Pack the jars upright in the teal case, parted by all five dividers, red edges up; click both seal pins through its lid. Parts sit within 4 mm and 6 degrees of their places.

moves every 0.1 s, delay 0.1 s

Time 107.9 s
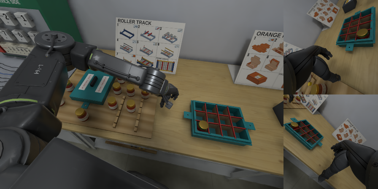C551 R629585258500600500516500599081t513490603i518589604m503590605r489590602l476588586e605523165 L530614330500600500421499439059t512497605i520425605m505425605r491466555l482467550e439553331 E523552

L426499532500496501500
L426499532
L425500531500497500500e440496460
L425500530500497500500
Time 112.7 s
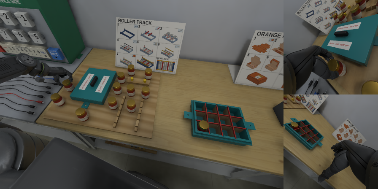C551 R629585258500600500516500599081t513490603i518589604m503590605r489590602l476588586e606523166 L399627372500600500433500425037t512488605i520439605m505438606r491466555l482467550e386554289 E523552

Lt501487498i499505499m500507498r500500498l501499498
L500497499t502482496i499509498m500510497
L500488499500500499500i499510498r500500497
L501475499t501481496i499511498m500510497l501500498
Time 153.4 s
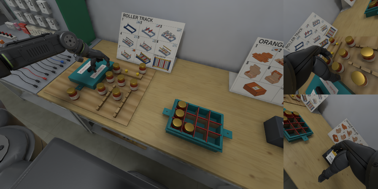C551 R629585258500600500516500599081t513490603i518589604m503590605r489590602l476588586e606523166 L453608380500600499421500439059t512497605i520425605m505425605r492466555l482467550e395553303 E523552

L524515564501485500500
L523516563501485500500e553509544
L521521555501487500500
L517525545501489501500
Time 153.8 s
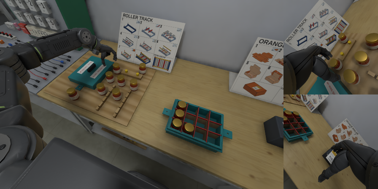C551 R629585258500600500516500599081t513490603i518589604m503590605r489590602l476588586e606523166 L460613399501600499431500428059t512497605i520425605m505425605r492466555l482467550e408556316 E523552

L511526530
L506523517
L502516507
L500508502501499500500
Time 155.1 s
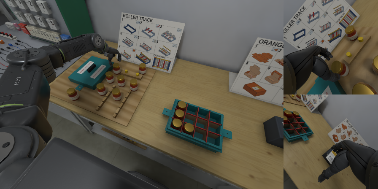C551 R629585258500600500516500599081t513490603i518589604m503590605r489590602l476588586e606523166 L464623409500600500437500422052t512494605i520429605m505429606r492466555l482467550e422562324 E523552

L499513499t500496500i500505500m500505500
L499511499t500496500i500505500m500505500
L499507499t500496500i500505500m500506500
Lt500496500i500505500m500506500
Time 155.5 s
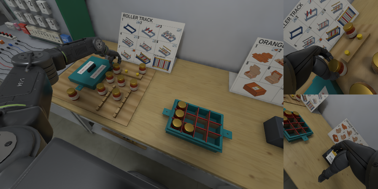C551 R629585258500600500516500599081t513490603i518589604m503590605r489590602l476588586e606523165 L464627409500600500437500422042t512490605i520435605m505435606r492466555l482467550e423564325 E523552

Lt500496500i500505500m500506500
Lt500500499i501500500m500501500
Lt501491499i500503500m500504499r500500499
Lt501483497i499506499m500507497r500500497l500500498
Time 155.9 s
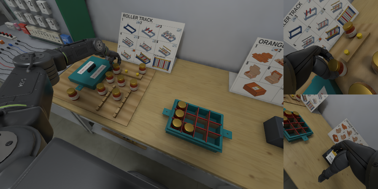C551 R629585258500600500516500599081t513490603i518589604m503590605r489590602l476588586e605523166 L464628409500600500437500422037t513488605i520439605m505439606r492466555l482467550e424565325 E523552

Lt502477495i499510497m500510496l501500498
L500497499
L500488499t501478495i499511497m499511496r500500498l501499498
L500475499r500500498
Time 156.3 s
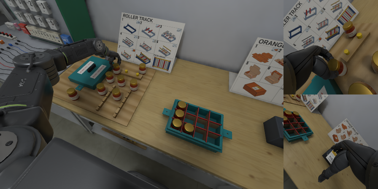C551 R629585258500600500516500599081t513490603i518589604m503590605r489590602l476588586e606523165 L464628409500600500437500422034t513486604i520439605m506440605r492466553l482467548e424565325 E523552

L500457498i498511498r500500498l500500498
L503444496e489473499
L512442487500502500500m500511497r500500498l500500498
L524448476500504500500
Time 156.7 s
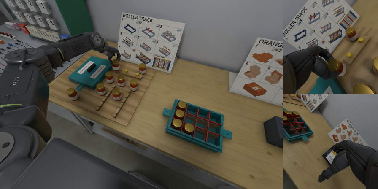C551 R629585257500600500516500599081t513490603i518589604m503590605r489590602l476588586e606523165 L464618409500600500437500422034t512486604i520439605m505440605r492466551l482467546e421560324 E523552

L537464463500506500500
L547480454500508500500r500499498l500499498
L553491449500508500500
L556497446499509500500e496494498
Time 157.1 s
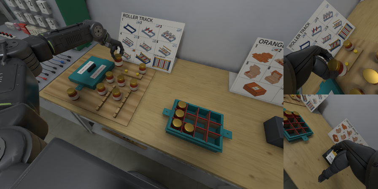C551 R629585258500600500516500599081t513490603i518589604m503590605r489590602l476588586e606523165 L473606400500600501433500425034t512486604i520440605m505440605r492466549l482466544e416553322 E523552

L557499445499509499500e501494501
L557499445499509499500r499499499l500499500
L557499445499509499500
L557500445499509500500
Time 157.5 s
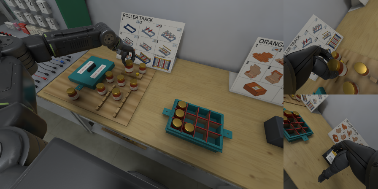C551 R629585258500600500516500599081t513490603i518589604m503590605r489590602l476588586e605523165 L490604384500600501427500432034t512486604i520440605m505440605r492465548l482465543e415551321 E523552

L556500445500509500500
L556500445500509500500
L556499445500509499500e526498514
L556499446499509499500
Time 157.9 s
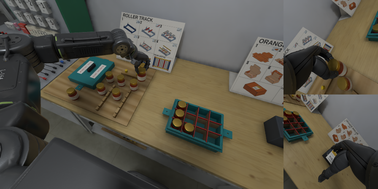C551 R629585258500600500516500599081t513490603i518589604m503590605r489590602l476588586e605523165 L507605368499600501421500439034t512486604i520440605m505440605r491464547l482465543e420551324 E523552

L556499446499509499500
L555499446499509500500
L555499446500509500500
L555499446500509500500e548500514
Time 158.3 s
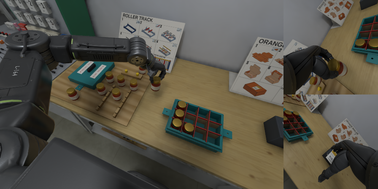C551 R629585258500600500516500599081t513490603i518589604m503590605r489590602l476588586e605523165 L524605351500600500416500446034t512486604i520440605m505440605r491464547l482465543e430551329 E523552

L555499446500509499500
L555499446500509499500
L555499446500509500500
L554500447500509500500
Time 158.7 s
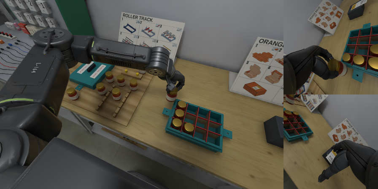C551 R629585258500600500516500599081t513490603i518589604m503590605r489590602l476588586e605523165 L540605335499600500411500454034t512486604i520440605m505440605r491464547l482465543e445551332 E523552

L548506452500508500500e557504500
L540513460500506499500
L527519472500504499500
L515520484
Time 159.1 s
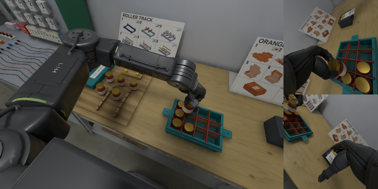C551 R629585258500600500516500599081t513490603i518589604m503590605r489590602l476588586e605523166 L556606320499600500407499462034t512486604i520440605m505440605r491464547l482465543e462553333 E523552

L506515493
L501508497
hold
hold
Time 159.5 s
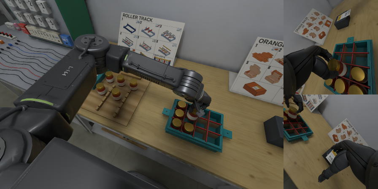C551 R629585258500600500516500599081t513490603i518589604m503590605r489590602l476588586e605523165 L560612316499600500407500464034t512486604i520440605m505440605r491464547l482465543e467556332 E523552

hold
hold
Lt500478495r500499500
L498499500
L497499500
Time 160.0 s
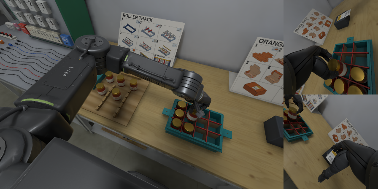C551 R629585258500600500516500599081t513490603i518589604m503590605r489590602l476588586e605523166 L560612316500600500407500464034t512486604i520440605m505440605r491464547l482465543e467557332 E523552

hold
hold
hold
hold
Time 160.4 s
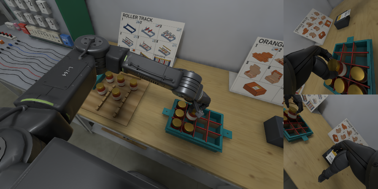C551 R629585258500600500516500599081t513490603i518589604m503590605r489590602l476588586e605523166 L559612316500600500407500464034t511486604i520440605m505440606r491464547l482465543e467557332 E523552

L500504500
L501509500t503478495
L501514499
L500516499
L499518499
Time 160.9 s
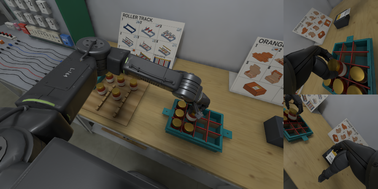C551 R629585258500600500516500599081t513490603i518589604m503590605r489590602l476588586e605523166 L560615316500600500407500464034t511486604i520440605m505440606r491464547l482465543e467558332 E523552

L499519499
L499522499
L499524499
L499523500
